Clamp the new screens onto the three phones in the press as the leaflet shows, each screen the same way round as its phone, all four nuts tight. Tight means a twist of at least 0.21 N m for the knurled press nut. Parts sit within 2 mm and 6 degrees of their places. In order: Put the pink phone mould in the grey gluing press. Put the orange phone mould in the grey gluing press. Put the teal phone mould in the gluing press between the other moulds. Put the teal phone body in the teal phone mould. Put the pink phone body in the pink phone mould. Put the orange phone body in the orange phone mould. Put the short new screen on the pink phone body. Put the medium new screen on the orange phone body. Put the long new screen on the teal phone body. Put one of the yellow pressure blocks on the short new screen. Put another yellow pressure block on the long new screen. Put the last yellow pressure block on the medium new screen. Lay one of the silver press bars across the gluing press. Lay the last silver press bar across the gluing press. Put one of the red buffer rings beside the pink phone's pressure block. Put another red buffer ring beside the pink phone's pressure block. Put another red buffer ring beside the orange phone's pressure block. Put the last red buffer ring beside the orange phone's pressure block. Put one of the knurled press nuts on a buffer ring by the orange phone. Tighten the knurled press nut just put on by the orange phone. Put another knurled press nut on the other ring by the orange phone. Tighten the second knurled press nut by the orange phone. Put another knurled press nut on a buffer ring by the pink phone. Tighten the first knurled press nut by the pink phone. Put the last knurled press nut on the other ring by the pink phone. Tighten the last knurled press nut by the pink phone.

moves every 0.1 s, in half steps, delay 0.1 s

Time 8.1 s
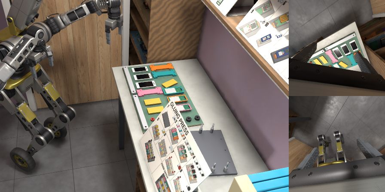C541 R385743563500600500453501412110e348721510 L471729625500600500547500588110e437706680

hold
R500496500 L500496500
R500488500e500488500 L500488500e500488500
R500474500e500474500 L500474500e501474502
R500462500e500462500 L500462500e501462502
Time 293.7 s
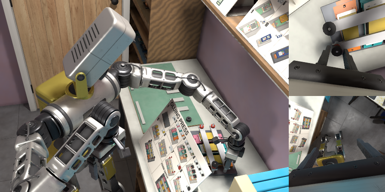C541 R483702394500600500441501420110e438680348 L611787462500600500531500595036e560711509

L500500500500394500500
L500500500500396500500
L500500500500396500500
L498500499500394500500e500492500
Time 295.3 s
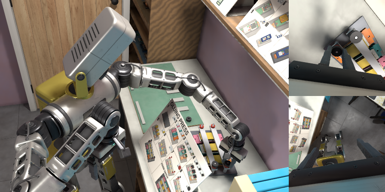C541 R483702394500600500441501420110e438680348 L611788462500600500441500581029e560711509

L500498500500604500500
L500498500500604500500e503494497
L500498500500606500500
L500498500500600500500
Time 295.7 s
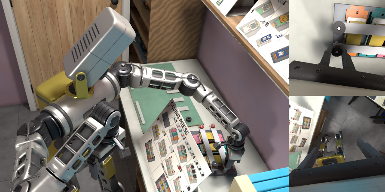C541 R483703394500600500440500420110e438680348 L611788462500600500515500599029e560710509

L500498500500562500500
L500498500500522500500
hold
hold
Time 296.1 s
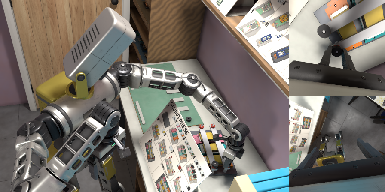C541 R483702394500600500441500420110e438680348 L611788462500600500558500581029e560710509

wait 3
L500496500
hold
hold
L500496500500458500510
L500496500500416500507
L500496500500400500500
L500502500499400502500
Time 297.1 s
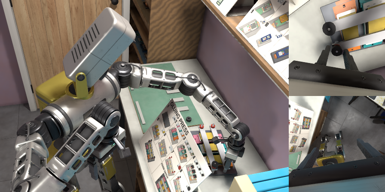C541 R483702394500600500441501420110e438680348 L611787462500600500532500595036e560710509

L500502500500398500500
L498502499500398500500
L500500500500400500500
L500500500500400500500
